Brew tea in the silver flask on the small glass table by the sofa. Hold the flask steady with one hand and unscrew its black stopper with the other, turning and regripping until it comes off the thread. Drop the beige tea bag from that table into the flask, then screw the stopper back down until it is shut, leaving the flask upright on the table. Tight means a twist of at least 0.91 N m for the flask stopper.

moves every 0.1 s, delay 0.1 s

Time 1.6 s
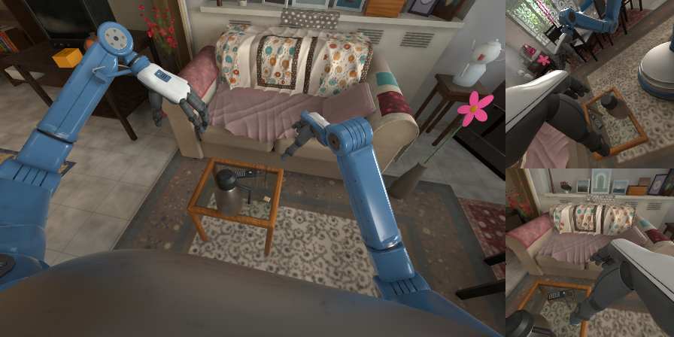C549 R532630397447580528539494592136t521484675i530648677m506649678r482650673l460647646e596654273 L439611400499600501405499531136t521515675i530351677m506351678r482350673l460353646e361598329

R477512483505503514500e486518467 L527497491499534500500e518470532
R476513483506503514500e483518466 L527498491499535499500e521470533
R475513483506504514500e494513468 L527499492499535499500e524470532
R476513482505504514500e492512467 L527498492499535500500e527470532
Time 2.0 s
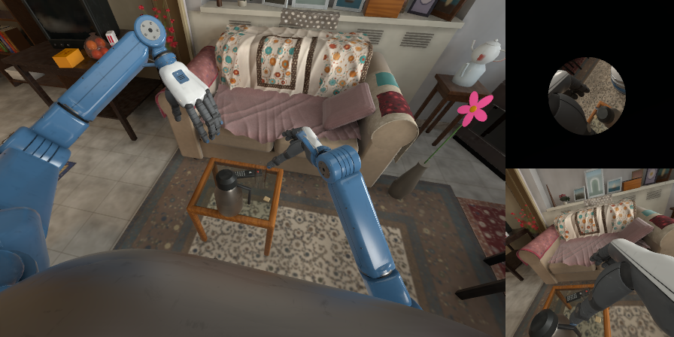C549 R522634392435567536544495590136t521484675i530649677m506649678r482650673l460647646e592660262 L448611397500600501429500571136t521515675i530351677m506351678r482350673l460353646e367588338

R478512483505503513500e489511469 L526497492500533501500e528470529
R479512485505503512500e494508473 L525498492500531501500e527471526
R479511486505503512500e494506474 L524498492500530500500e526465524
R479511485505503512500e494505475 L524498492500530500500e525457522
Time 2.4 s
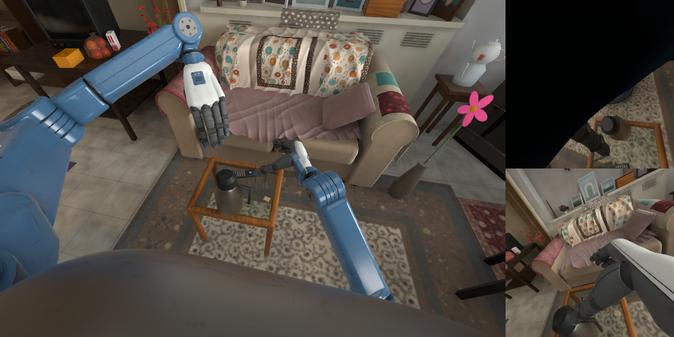C549 R511637385426551544549497587136t521484675i530649677m506649678r482650673l460647646e589664247 L459610394500600500472500596136t521515675i530351677m506351678r482350673l460353646e377576350

R479512485505503511500e490506475 L523497492500529500500e526453520
R482511487504502510500e489505479 L520498493500525501500e525458517
R484509489503502509500e493503485 L516498495500521501500e523466513
R489506492503502507500 L512499496499515500500e517477508
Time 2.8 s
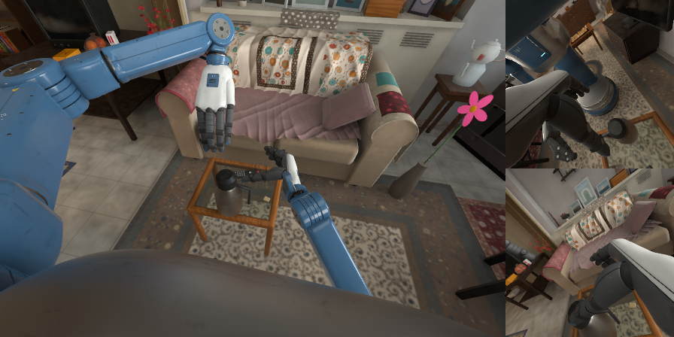C549 R502641380421536549553499585136t521484675i530649677m506649678r482650673l460647646e585667235 L467609391500600500513500599136t521515675i530351677m506351678r482350673l460353646e386557358

R493504495502501504500 L508499497500509500500e513486506
Le507493503
hold
R501501499
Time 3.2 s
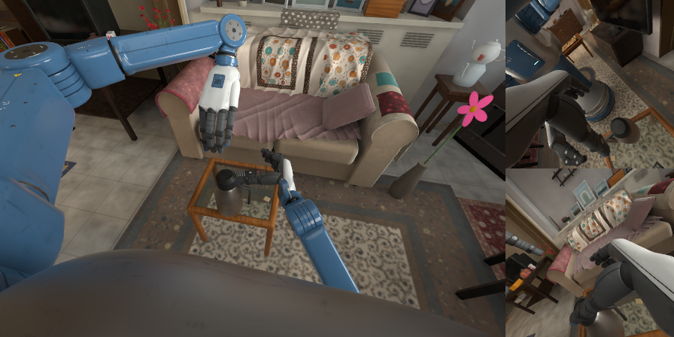C549 R499642379420531551554500584136t521484675i530649677m506649678r482650673l460647646e582668231 L470609391500600500525500597136t521515675i530351677m506351678r482350673l460353646e391550360

L501500499500500500500
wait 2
R501501498 L501500498
hold
L501500498
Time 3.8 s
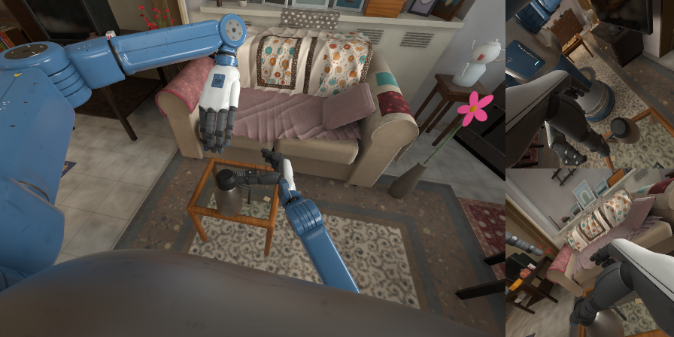C549 R499642379420531551554500584136t521484675i530649677m506649678r482650673l460647646e582668231 L470609391500600500525500597136t521515675i530351677m506351678r482350673l460353646e391550360

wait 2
L501501498
R501503499 L501504498
R501509499e502507504 L501508499e503508501
R501515499e502515505 L501514499e503515501
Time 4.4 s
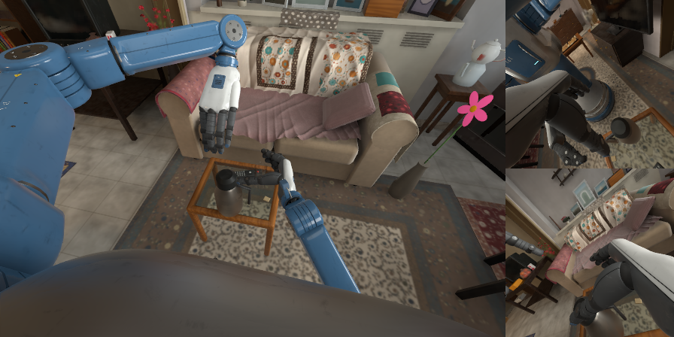C549 R500642379420531551554500584136t521484675i530649677m506649678r482650673l460647646e582668230 L470610390500600500525500597136t521515675i530351677m506351678r482350673l460353646e391551360

R500521499e501520504 L501520499e503520501
R500524499e500520502 L500524499e503521501
R501525499e500520501 L500526499e502522501
R501523499e500520502 L501523498e503521501
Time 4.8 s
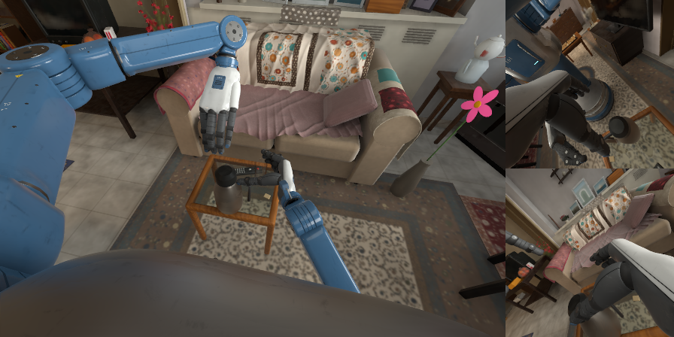C549 R499643379420531551554500584136t521484675i530649677m506649678r482650673l460647646e582668230 L470610390500600500525500597136t521515675i530351677m506351678r482350673l460353646e391551360

R501521499e500520503 L501520498e503520501
R500520499e500520503 L501520499e503520501
R500519499e500520504 L500519499e503519501
R500520499e501520504 L501520499e503519501
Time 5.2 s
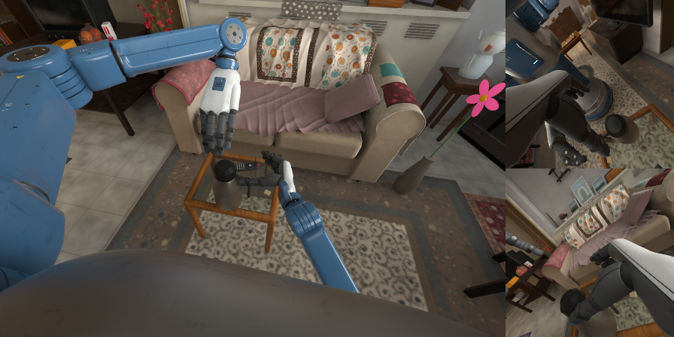C549 R500644379420531551554500584136t521484675i530649677m506649678r482650673l460647646e582668230 L470611390500600500525500597136t521515675i530351677m506351678r482350673l460353646e391552360

R501521499e501520503 L501520499e503520501
R501520499e501520504 L501520499e503520501
R501519499e501520504 L500519499e502519501
R500520499e500520504 L500519499e502519501
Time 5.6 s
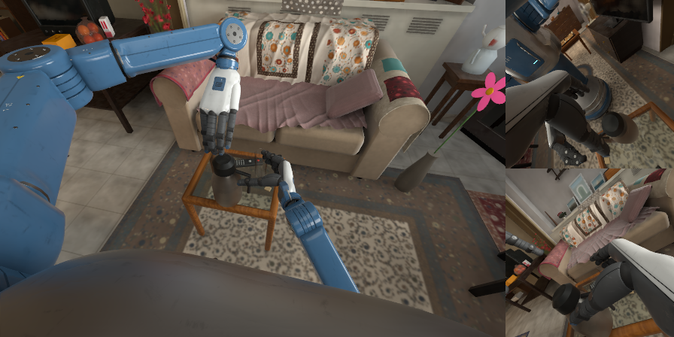C549 R500644379420531551554500584136t521484675i530649677m506649678r482650673l460647646e582668230 L470611390500600500525500597136t521515675i530351677m506351678r482350673l460353646e391552360

R500521499e500520503 L501521499e502520501
R500521499e500520503 L501521499e503520501
R501520499e501520504 L501520499e502520501
R501521499e501520504 L500520498e502520501
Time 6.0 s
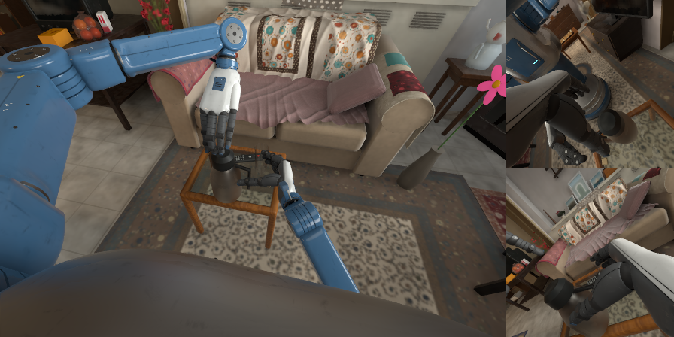C549 R499644379420531551554500584136t521484675i530649677m506649678r482650673l460647646e582668230 L470611391500600500525500597136t521515675i530351677m506351678r482350673l460353646e391552360

R501519500e501520504 L500519498e502519501
R500515500e500520506 L500515499e503517501
R500509499e501515506 L501509499e503511501
Re501506505
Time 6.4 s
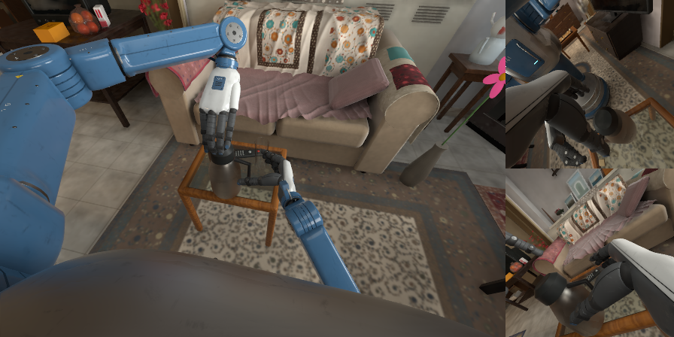C549 R500643379420531551554500584136t521484675i530649677m506649678r482650673l460647646e582668231 L470610390500600500525500597136t521515675i530351677m506351678r482350673l460353646e391551360

hold
hold
hold
hold
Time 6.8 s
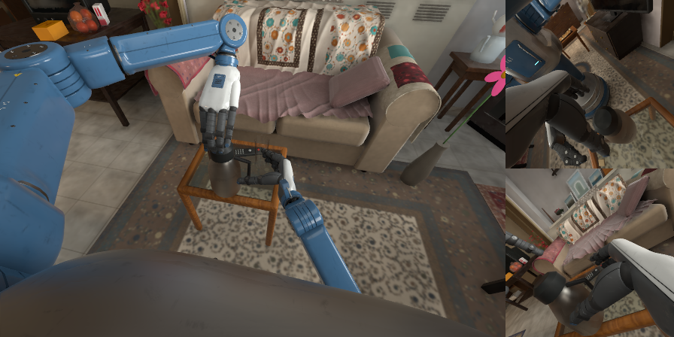C549 R499642379420531551554500584136t521484675i530649677m506649678r482650673l460647646e582668231 L470609390500600500525500597136t521515675i530351677m506351678r482350673l460353646e391550361

L500505500t500498501i500502501m500502500r500503500l500502501
Re500500502 L499511500t500495501i500505501m500506500r500506500l500504502e502496501
L499521500t500492501i500508501m500509500r500509500l500506503e501490500
L499528500t500490501i500508500m500510500r500510500l500506503e502486500
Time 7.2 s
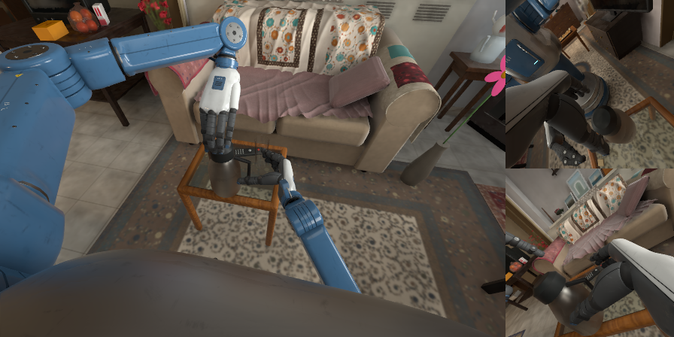C549 R500642379420531551554500584136t521484675i530649677m506649678r482650673l460647646e582668231 L470611391500600500525500597136t522513676i530356678m506353678r482353673l460355647e391550360

L499532500t500494500i500503498m500505500r500505500e506486502
L500531500t500495500i500502498m500505500r500505500l500503502e507494503
L500526500t500496500i500498499m500505500r500504500l500504502e504504502
L500522499i500502500m500504500e502509501
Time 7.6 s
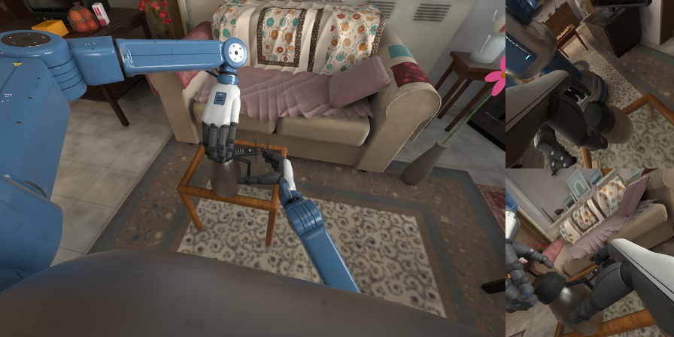C549 R499642379420531551554500584136t521484675i530649677m506649678r482650673l460647646e582668231 L470626391500600500525500597117t522503677i530365678m506364678r482363673l460362650e393547361

L501515499t500494501i500503500m500501500e502506501
L501508499t500499500i500500499m500501500l500498499
L500503499i500499500l501500500
L500502499i501500500
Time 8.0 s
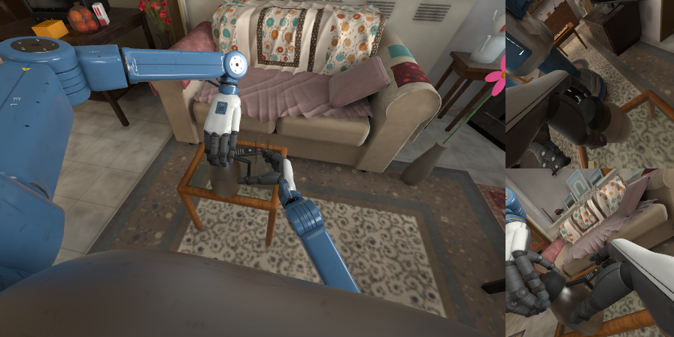C549 R499642379420531551554500584136t521484675i530649677m506649678r482650673l460647646e582668231 L470631391500600500525500597110t522498677i530367678m506366678r482366673l460364652e393548361

Li500501500
Li500501500
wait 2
Lt500497500i500504500m500504500r500504500l500502501
Lt500496500i500505500m500505500r500505500l500503501
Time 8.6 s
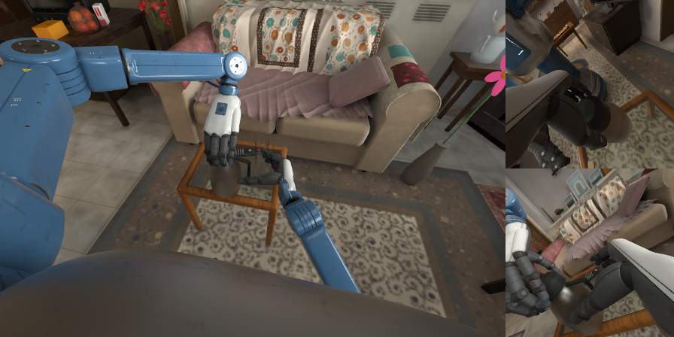C549 R500642379420531551554500584136t521484675i530649677m506649678r482650673l460647646e582668231 L469632391500600500525500597111t522500677i530367678m506367678r482366673l461365652e393549361

Lt500496500i500505500m500505500r500505500l500503501
Lt499496500i500505500m500505500r500505500l500502501
Lt499496500i500505500m500505500r500505500l500503501
Lt500496500i500505500m500505500r500505500l500506502
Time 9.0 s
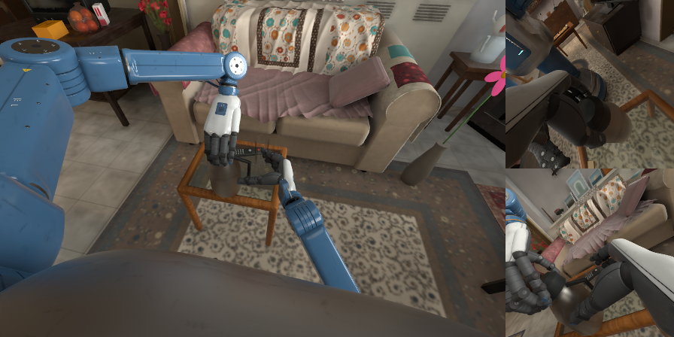C549 R499642379420531551554500584136t521484675i530649677m506649678r482650673l460647646e582668231 L469632391500600500525500597098t521494677i530375678m506375678r482374673l461369653e393549361

Lt500496500i500505500m500505500r500505500l500503501
Lt500496500i500505500m500505500r500505500l500503501
Lt500496500i500505500m500505500r500505500l500506500
Lt500496500i500505500m500505500r500505500
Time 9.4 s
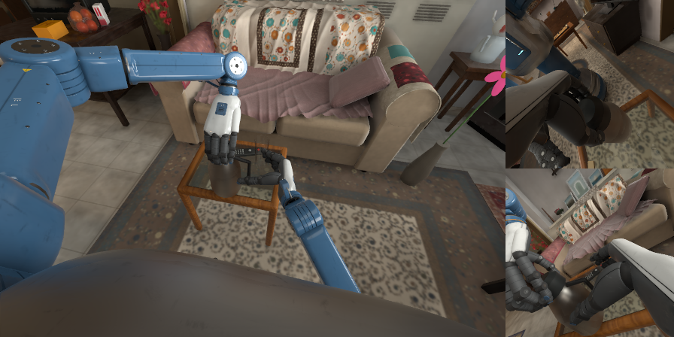C549 R499642379420531551554500584136t521484675i530649677m506649678r482650673l460647646e582668231 L469632391500600500525500597088t521490677i530380678m506381678r483380673l461375655e393549361

Lt500495500i500503500m500501500r500505500l500506500
Lt501482499i500509499m500504499l500504500
Lt502469497i500515499m500507499
Lt502465496i500518499m500509499
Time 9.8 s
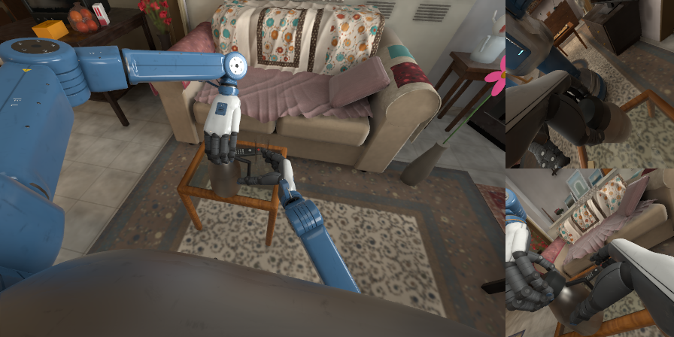C549 R500642379420531551554500584136t521484675i530649677m506649678r482650673l460647646e582668231 L469632391500600500525500597086t521488677i530381678m506381678r483385673l461382655e393549361

Lt502464495i499520498m500512498r500501500l500501500
Li499521498m500513498r500504500l500503500
hold
hold
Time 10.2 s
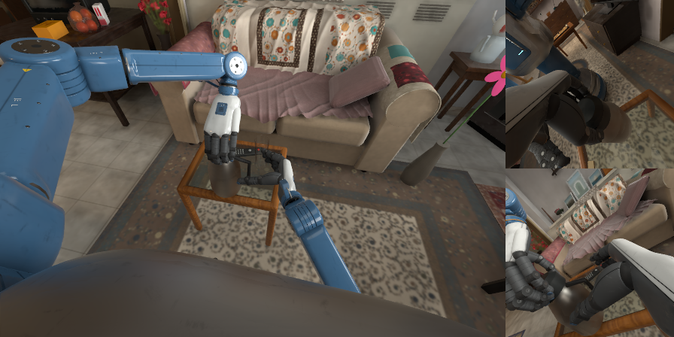C549 R499642379420531551554500584136t521484675i530649677m506649678r482650673l460647646e582668231 L470632391500600500525500597084t521486677i530381678m506381678r483388673l461385655e393549361

L501497498
L501493498
L500484499
L501477500500497500500
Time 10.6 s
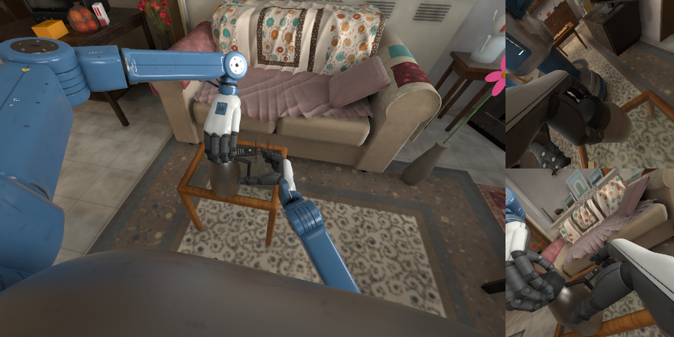C549 R500642378420531551554500584136t521484675i530649677m506649678r482650673l460647646e582668231 L470631391500600500525500597084t521486677i530381678m506381678r483389673l461385655e393548361

L502477500500487500500
L503481501500476500500e489495495
L502488502500469499500e483495492
L502494502500465499500e479499490
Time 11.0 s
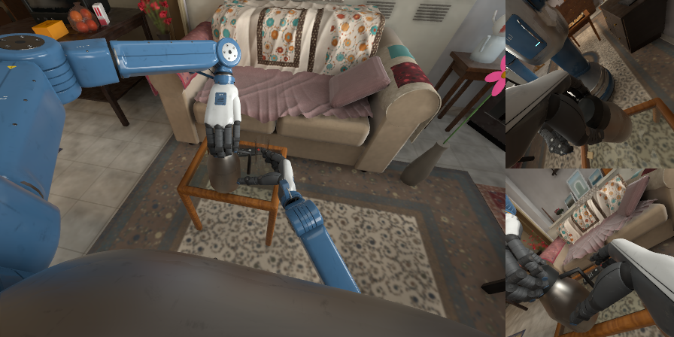C549 R500642378420531551554500584136t521484675i530649677m506649678r482650673l460647646e582668231 L470623391499600500500500600084t521486677i530381678m506381678r483389673l461385655e389546359

L502497502500464499500e475501487
L503496502500464498500
L503496502500463498500e471501483
L503496502500463498500e470500481
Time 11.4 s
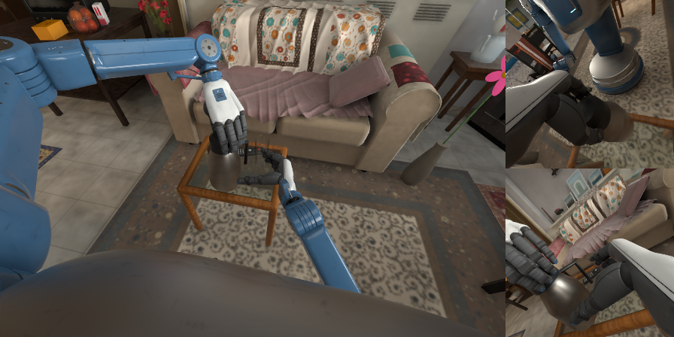C549 R500642378420531551554500584136t521484675i530649677m506649678r482650673l460647646e582668231 L471622393498600500448499586084t522486677i530381678m506381678r483389673l461385655e379546354

L503496503501464498500e469500479
L503497502501464498500e470499478
L503497502501464498500e472496478
L504496503501464497500e473494477
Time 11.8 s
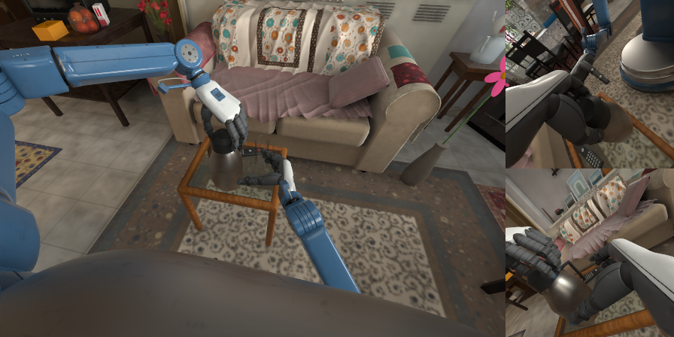C549 R500642378420531551554500584136t521484675i530649677m506649678r482650673l460647646e583667231 L472623394498600499411498546084t522486677i530381678m506381678r483389673l461385655e367546346

L504495503502465497500e477491479
L503498502502468498500e483492483
L503505501502476498500
L503513500501484498500
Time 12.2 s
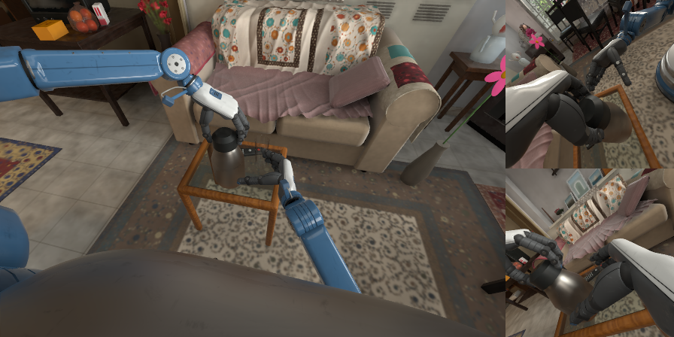C549 R500642379420531551554500584136t521484675i530649677m506649678r482650673l460647646e583667231 L474623396499600499400499498084t522486677i530381678m505381678r483389673l461385655e358542338

L501516500501492499500
L501515499
L501509499e502501502
L501504499t501466495e502500502
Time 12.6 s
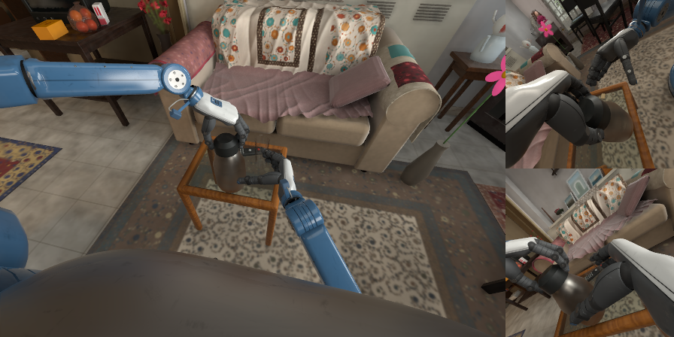C549 R500642379420531551554500584136t521484675i530649677m506649678r482650673l460647646e583668231 L474631396499600499401499487084t521486677i530381678m505381678r483389673l461385655e356544336

hold
L500500499
hold
hold
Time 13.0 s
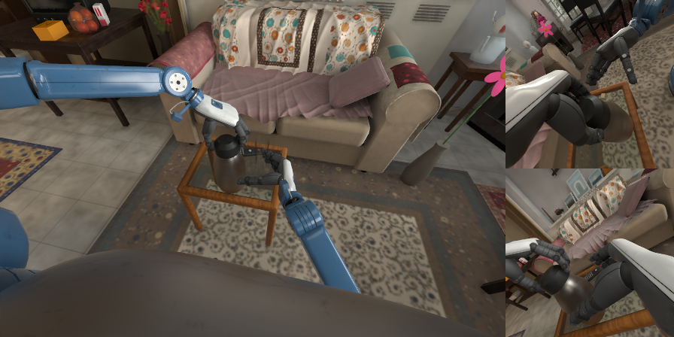C549 R500642379420531551554500584136t521484675i530649677m506649678r482650673l460647646e582668231 L474632396499600500401499487084t521486677i530381678m505381678r483389673l461385655e357544337

R496502502
R491504506
R482508511
R476511515
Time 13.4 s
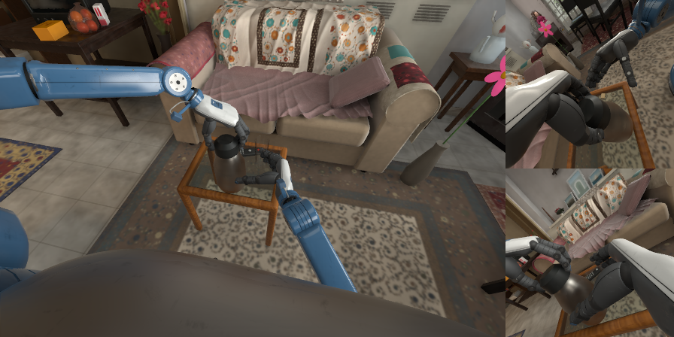C549 R497643381420531551554500584136t521484675i530649677m506649678r482650673l460647646e580668232 L474632396499600500401499487084t521486677i530381678m505381678r483389673l461385655e356544337

R472512517
R470512518e472501518
R471511517
R475510515
